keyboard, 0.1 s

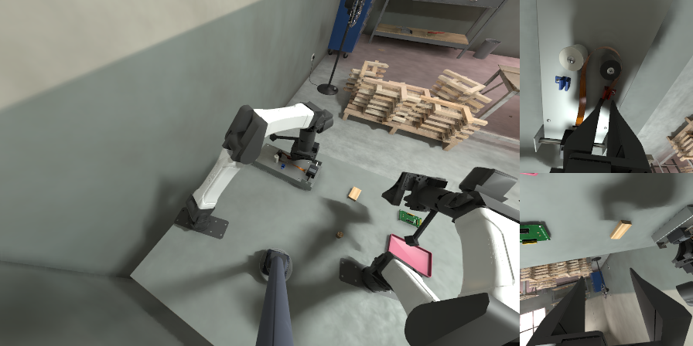R 446 510 265, -2 65 76, -99 -14 9, 75. L 150 586 506, 11 99 4, 44 -8 90, 16. Camera 1455, 0 81 58, 100 0 0

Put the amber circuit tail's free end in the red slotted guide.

-
